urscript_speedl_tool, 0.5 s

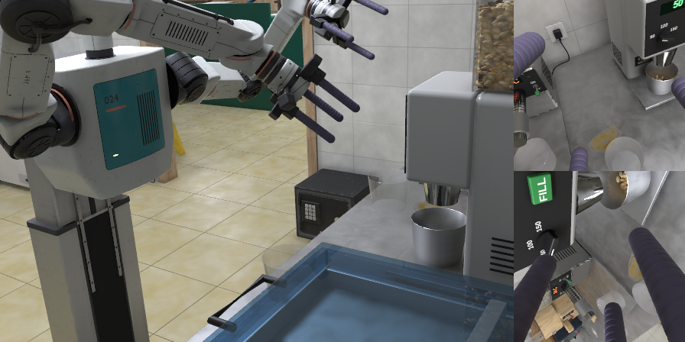R 143 319 1148, 76 65 -7, -57 61 -55, 70. L 252 202 1466, 61 33 -73, -76 -4 -65, 116. Camera 620, -2 34 94, 100 7 0

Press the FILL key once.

halt
